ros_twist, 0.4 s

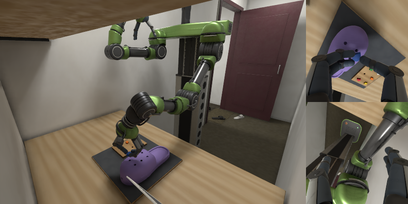R 257 -184 1458, -15 3 -99, 40 -91 -9, 126, tips 0 -75 146, 12 74 147, -12 74 147. L 740 184 958, 0 0 -100, 46 -89 0, 9, tips 0 14 129, 12 -13 131, -12 -12 131. Base. Camera 1041 591 1364, -70 -63 -34, -67 75 -1

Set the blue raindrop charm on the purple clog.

right_twist: {linear: {x: 0.000, y: 0.000, z: 0.000}, angular: {x: 0.00, y: 0.00, z: 0.00}}
right_gripper: {position: 0.126}
right_thumb: {thumb_x: 0.000, thumb_y: 0.000, thumb_z: 0.000}
right_index: {index_x: 0.000, index_y: 0.000, index_z: 0.000}
right_middle: {middle_x: 0.000, middle_y: 0.000, middle_z: 0.000}
left_twist: {linear: {x: -0.004, y: 0.000, z: -0.037}, angular: {x: 0.00, y: 0.00, z: 0.09}}
left_gripper: {position: 0.007}
left_thumb: {thumb_x: 0.000, thumb_y: 0.000, thumb_z: 0.000}
left_index: {index_x: 0.000, index_y: 0.000, index_z: 0.000}
left_middle: {middle_x: 0.000, middle_y: 0.000, middle_z: 0.000}
cmd_vel: {linear: {x: 0.000, y: 0.000}, angular: {z: 0.000}}
